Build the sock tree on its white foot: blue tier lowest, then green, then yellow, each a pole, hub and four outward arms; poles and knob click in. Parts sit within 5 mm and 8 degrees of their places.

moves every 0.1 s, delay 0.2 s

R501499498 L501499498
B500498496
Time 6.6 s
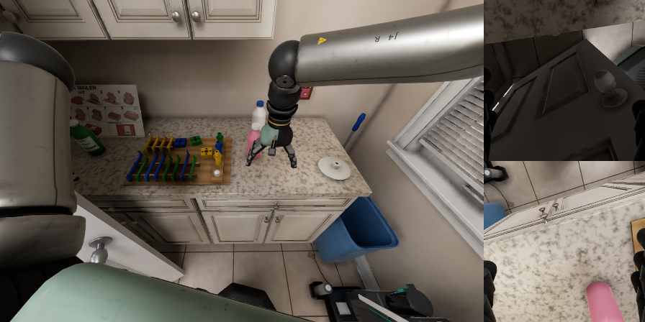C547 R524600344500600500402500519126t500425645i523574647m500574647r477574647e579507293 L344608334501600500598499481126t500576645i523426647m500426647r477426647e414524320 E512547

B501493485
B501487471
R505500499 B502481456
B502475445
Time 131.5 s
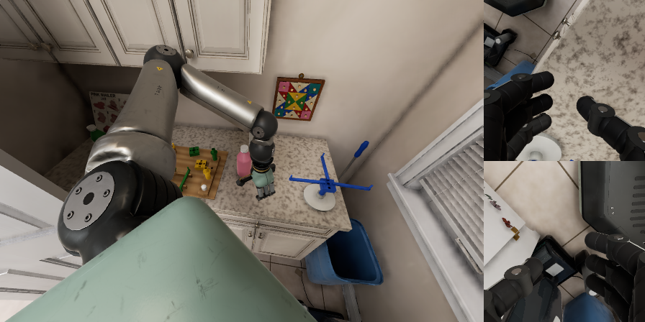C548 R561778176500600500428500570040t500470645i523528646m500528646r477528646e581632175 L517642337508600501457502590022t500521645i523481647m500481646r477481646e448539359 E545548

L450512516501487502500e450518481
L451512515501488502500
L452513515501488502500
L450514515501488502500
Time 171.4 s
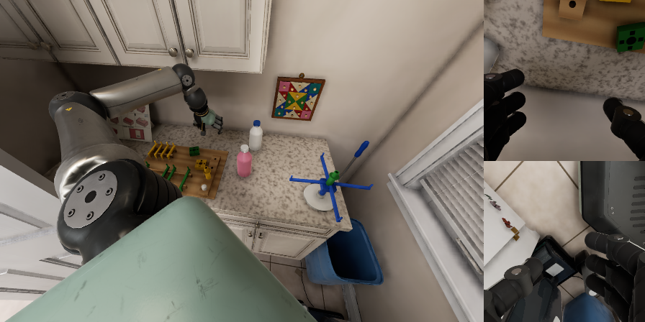C548 R561778176500600500428500570040t500470645i523528646m500528646r477528646e582632175 L459623415504589545400503504074t500547645i523455647m500455647r477455647e401555336 E545548

L460528517495491500500
L464532515494492500500
L468536513494492500500
L473540510495494499500
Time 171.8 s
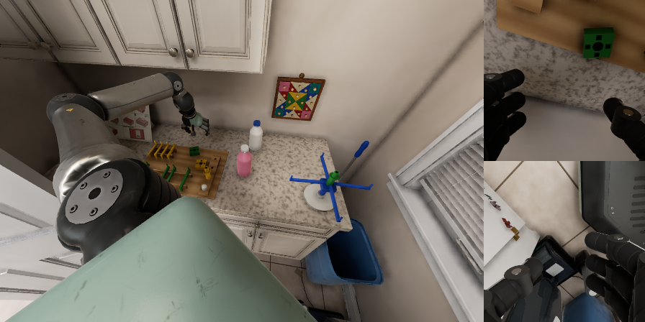C548 R561778176500600500428500570040t500470645i523528646m500528646r477528646e582632175 L441634423499592539401503490074t500547645i523455647m500455647r477455647e401556336 E545548

L479543507496495499500
L485543505498497500500
L492535502499498500500e517503514
L497525500
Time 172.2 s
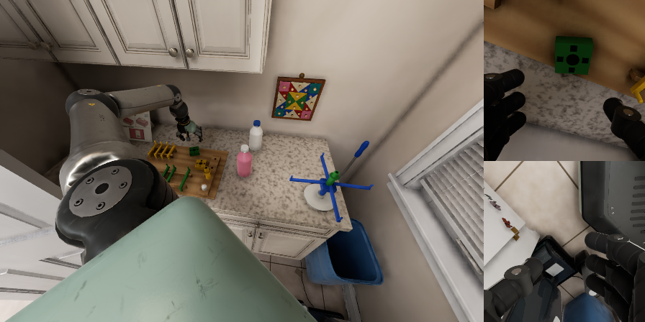C548 R561778176500600500428500570040t500470645i523528646m500528646r477528646e582632175 L429653428496595530402503480074t500547645i523455647m500455647r477455647e408556342 E545548

L500512499
L499505497
hold
hold
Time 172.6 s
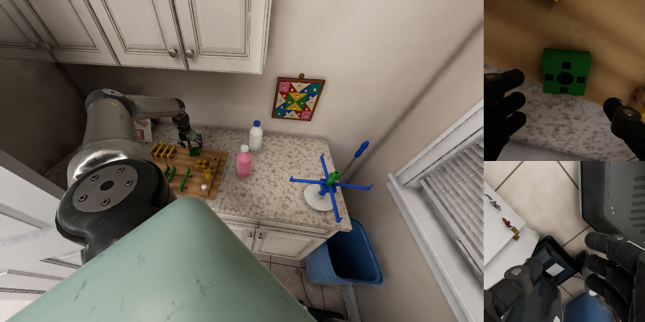C548 R561778176500600500428500570040t500470645i523528646m500528646r477528646e581632175 L426666429496596528403502478074t500547645i523455647m500455647r477455647e413558345 E545548

hold
hold
L502499498
L503498498
L502498498
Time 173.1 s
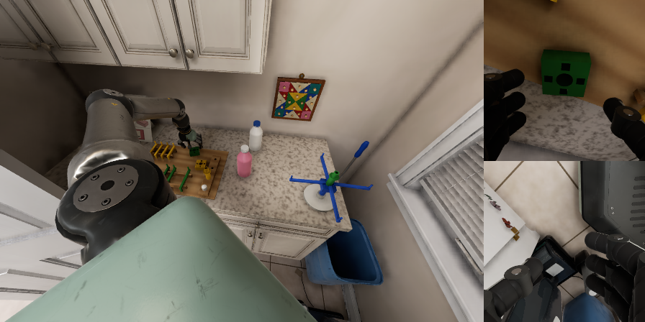C548 R561778176500600500428500570040t500470645i523528646m500528646r477528646e582632175 L426666429496596529403503478074t500547645i523455647m500455647r477455647e413558346 E545548

hold
hold
L499503500
L499507502
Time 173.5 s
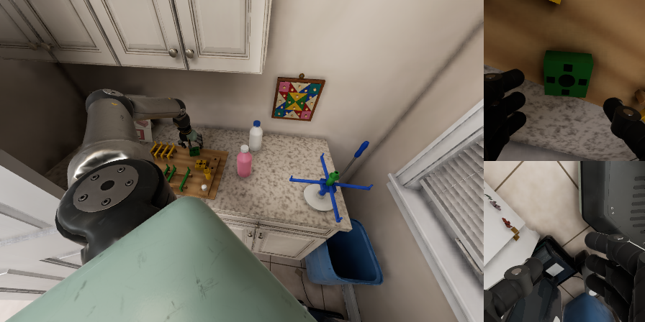C548 R561778176500600500428500570040t500470645i523528646m500528646r477528646e582632175 L427666429496596529403503478074t500547645i523455647m500455647r477455647e413558346 E545548

L498514505
L497519507
L498521505
L499519502
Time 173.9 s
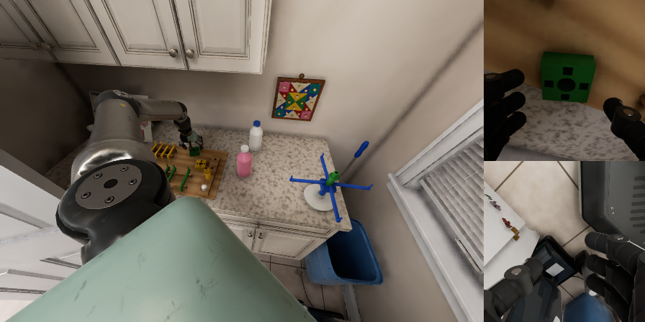C548 R561778176500600500428500570040t500470645i523528646m500528646r477528646e582632175 L427671431496596529403503478074t500547645i523455647m500455647r477455647e416560348 E545548

L499515500
L499509499
L500504498501500501500
hold
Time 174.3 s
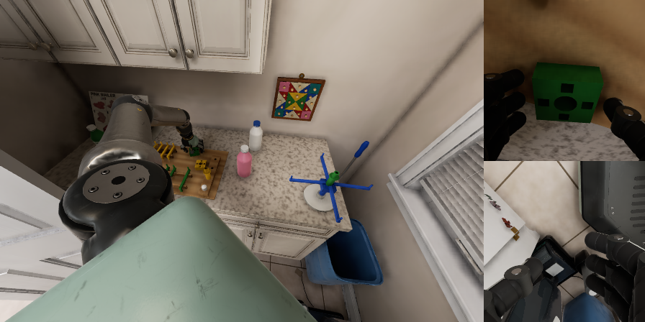C548 R561778176500600500428500570040t500470645i523528646m500528646r477528646e582632175 L426679432496596528403502478074t500547645i523455647m500455647r477455647e422564350 E545548

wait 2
L500499499t500497500i500503500m500503500r500503500
L500500499500500499500t500495500i500505500m500505500r500505500
hold
Lt500495500i500505500m500505500r500505500
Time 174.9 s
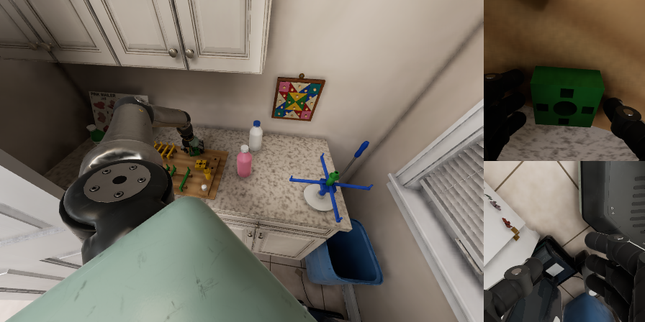C548 R561778176500600500428500570040t500470645i523528646m500528646r477528646e582632175 L426680433495596529403502478074t500547645i523455647m500455647r477455647e423565351 E545548

Lt500495500i500505500m500505500r500505500
Lt500495500i500505500m500505500r500505500
Lt500495500i500505500m500505500r500505500
Lt500495500i500505500m500505500r500505500
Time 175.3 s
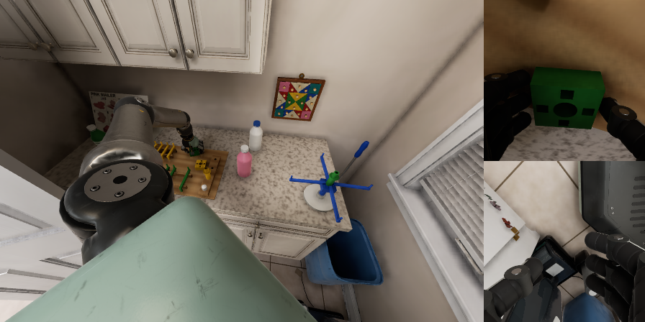C548 R561778176500600500428500570040t500470645i523528646m500528646r477528646e582632175 L426681433496596529403503478063t500541645i523461647m500461647r477461647e423565351 E545548

Lt500500499i500505500m500505500r500505500
Lt500494499i500503499m500503499r500503499
Lt500478495i500509498m500510498r500510498
Lt500464489i500516496m500516496r500516496
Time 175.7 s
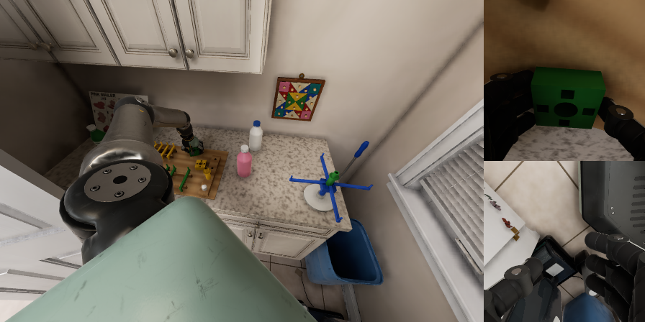C548 R561778176500600500428500570040t500470645i523528646m500528646r477528646e582632175 L426681433496596529403503478057t500540645i523465647m500466647r477466647e423565351 E545548

Lt500461486i500519496m500519496r500519496
Lt500462486i500520496m500521495r500521495
L500497498i500521495
L500491498
L500483498
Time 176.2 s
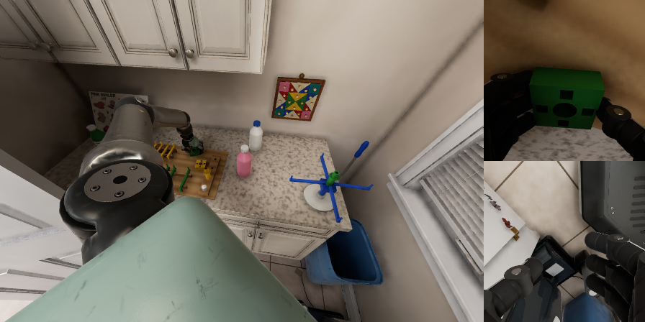C548 R561778176500600500428500570040t500470645i523528646m500528646r477528646e582632175 L426681433496596529403503478053t500536644i523466646m500466646r477466646e423565351 E545548

L500470497501500500500
L502459497503500501500
L505453495509501502500
L510450492516502504500
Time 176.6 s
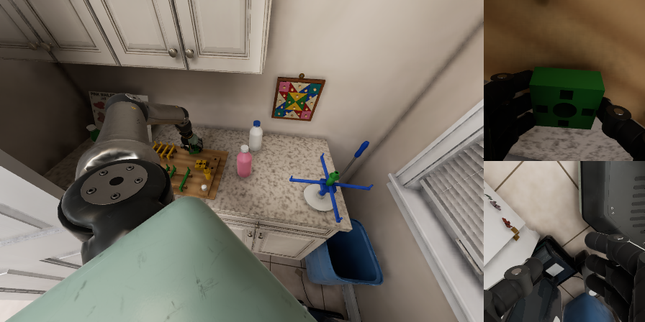C548 R561778176500600500428500570040t500470645i523528646m500528646r477528646e581632175 L426674432496595530402503478053t500536644i523466646m500466646r477466646e418562349 E545548

L514449490520503504500
L520450489521504504500
L525455487517504503500
L531458486512505502500e485503482
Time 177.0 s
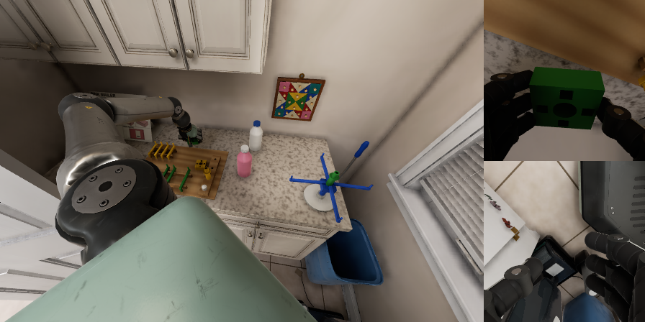C548 R561778176500600500428500570040t500470645i523528646m500528646r477528646e582632175 L429655431493589546402502480053t500536644i523466646m500466646r477466646e401557336 E545548

L534463486506506501500
L538465484502507500500
L541470482500508500500
L544473481499508500500
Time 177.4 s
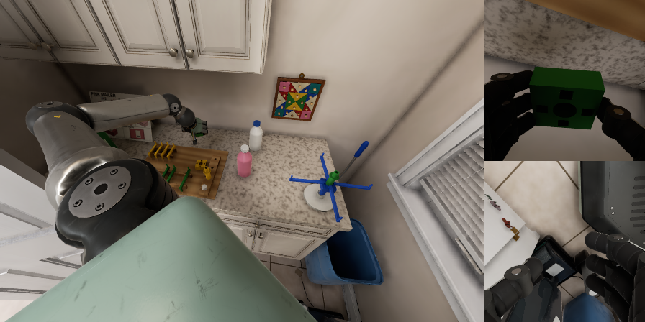C548 R561778176500600500428500570040t500470645i523528646m500528646r477528646e582632175 L442633426494575565401502489053t500536644i523466646m500466646r477466646e394557328 E545548

L545477480499508500500
L546481479500508500500
L547484479500509499500
L547487479500509499500
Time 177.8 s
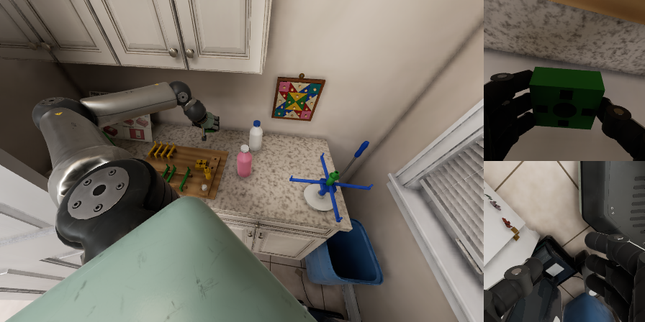C548 R561778176500600500428500570040t500470645i523528646m500528646r477528646e582632175 L461622418502576565400502501053t500536644i523466646m500466646r477466646e397556331 E545548

L548489478500510499500
L547491478500510500500
L549492478500510499500
L550494478499509499500
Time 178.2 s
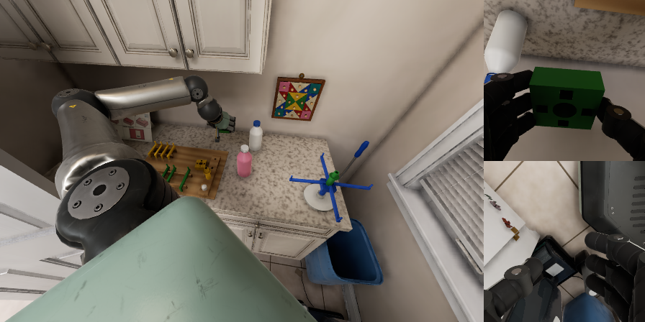C548 R561778176500600500428500570040t500470645i523528646m500528646r477528646e582632175 L481616409512575565401503515053t500536644i523466646m500466646r477466646e403554338 E545548

L549496478499509499500e530493521
L549498478500510499500e530491519
L547498479500510499500e530493517
L548499478500510499500e534494518
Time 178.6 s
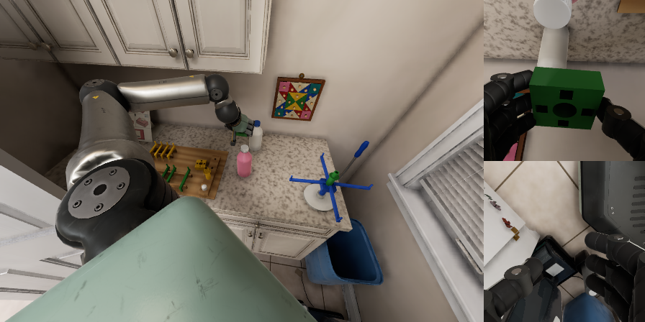C548 R561778176500600500428500570040t500470645i523528646m500528646r477528646e582632175 L503614400521576562404504529053t500536644i523466646m500466646r477466646e415552347 E545548

L548500478500510499500e535494516
L548500479499510499500
L548500478499510499500
L549500478500510499500
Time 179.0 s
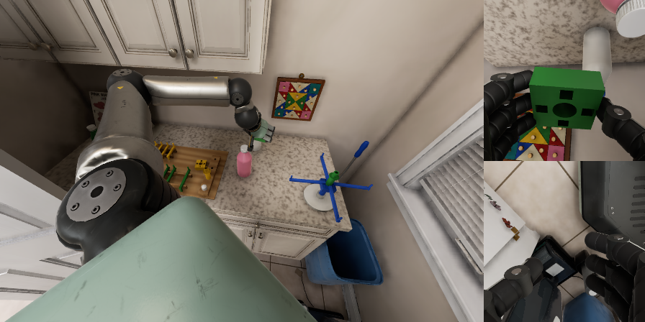C548 R561778176500600500428500570040t500470645i523528646m500528646r477528646e581632175 L524615391531575558410505542053t500536644i523466646m500466646r477466646e429549355 E545548

L548500478500510500500
L548500478499510500500e541495507
L548500479496509502500e546493505
L547499480494508505500e550493502
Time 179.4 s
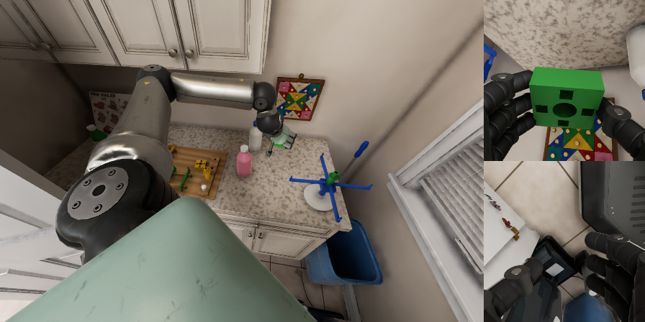C548 R561778176500600500428500570040t500470645i523528646m500528646r477528646e581632175 L546615382539576552417505555053t500536644i523466646m500466646r477466646e446548359 E545548

L549499479492509507500e556493499
Re502500500 L550499479490509509500e560491494
L549499480490508511500
L548499480491508511500
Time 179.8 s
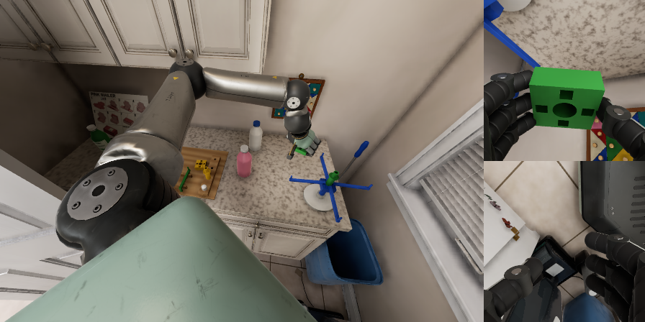C548 R561778176500600500428500570040t500470645i523528646m500528646r477528646e581632175 L564616375541581542424505564053t500536644i523466646m500466646r477466646e467545361 E545548

L548499478492508510500
L547500479493508509500
L543504481495507506500e556495469
L537507484498506504500e546494469
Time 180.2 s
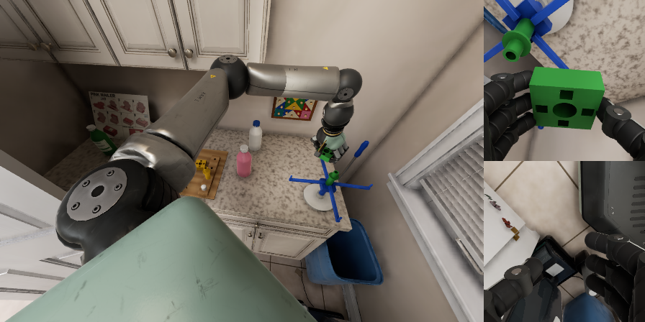C548 R561778176500600500428499570040t500470645i523528646m500528646r477528646e581632175 L589616364529593522433503574053t500536644i523466646m500466646r477466646e495542354 E545548

L523509490500504501500e530499479
L510509496500502500500
L501506500
L498502501
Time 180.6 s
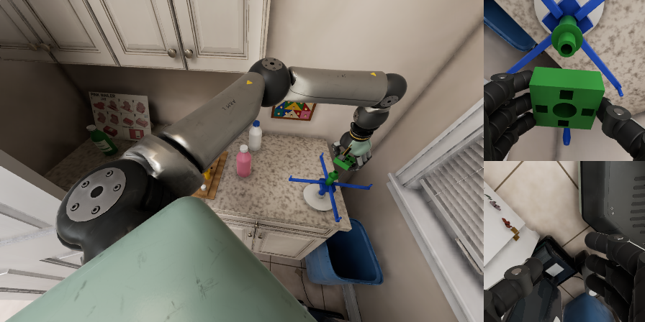C548 R560778176499600500428499570040t500470645i523528646m500528646r477528646e580632175 L604619358524596516439502580053t500536644i523466646m500466646r477466646e514540342 E545548

L498500500500500499500
hold
L498499499
L495500498
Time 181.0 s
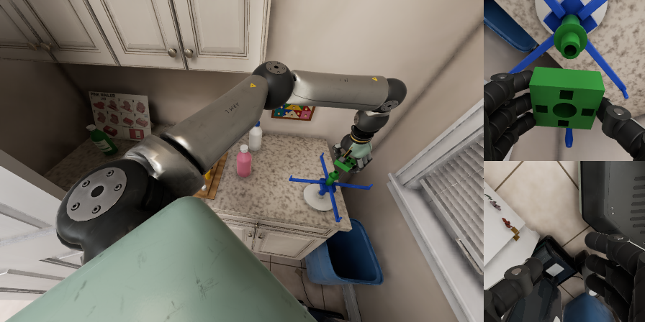C548 R560778176500600500428500570040t500470645i523528646m500528646r477528646e581632175 L606621357524596515440502580053t500536644i523466646m500466646r477466646e515541342 E545548

L491501495
L487504493501500500500
L485506492
L486507491
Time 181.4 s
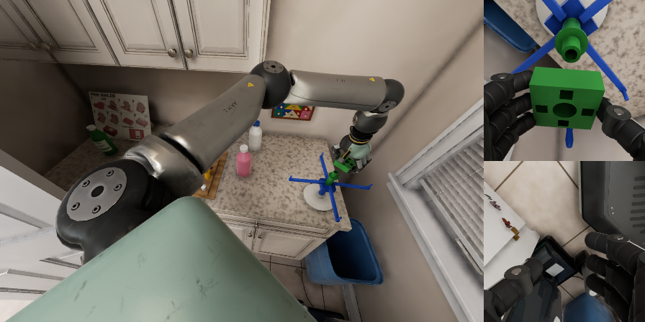C548 R560778176500600500428499570040t500470645i523528646m500528646r477528646e581632175 L604622356525596515440503580053t500536644i523466646m500466646r477466646e513541343 E545548

L489508493500500499500
L494507496
L497506499
L498503499
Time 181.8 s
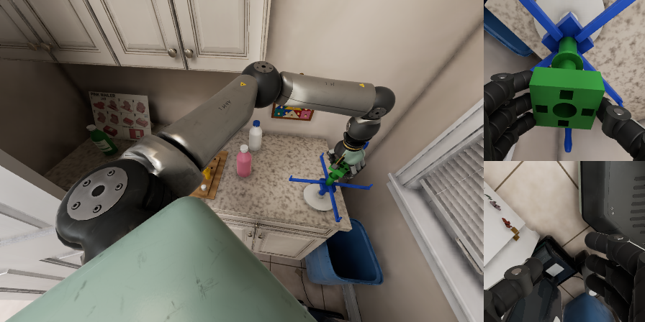C548 R560778176500600500428499570040t500470645i523528646m500528646r477528646e581632175 L600625353525596516440502580053t500536644i523466646m500466646r477466646e509543346 E545548

L498501499
hold
hold
hold
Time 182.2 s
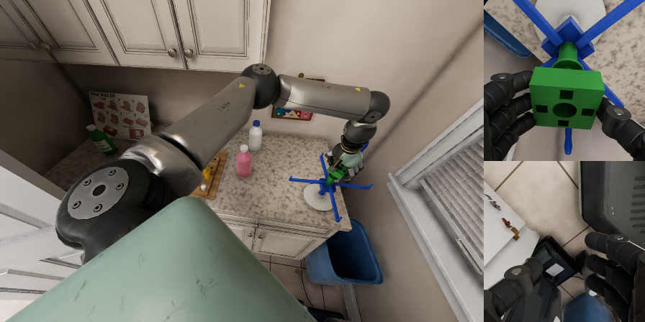C548 R560778176500600500428499570040t500470645i523528646m500528646r477528646e581632175 L599627353525595516440502580053t500536644i523466646m500466646r477466646e508544347 E545548

hold
L498499500
L497499501
hold
L497499500
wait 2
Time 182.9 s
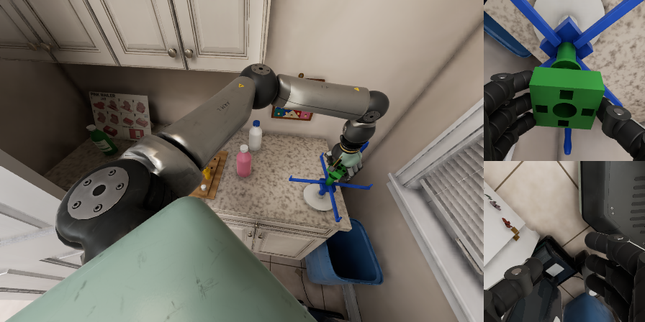C548 R560778176500600500428499570040t500470645i523528646m500528646r477528646e581632175 L598627353525595516440502580053t500536644i523466646m500466646r477466646e508544347 E545548

L499500499
L500501499501500500500
L500502499
L500502499
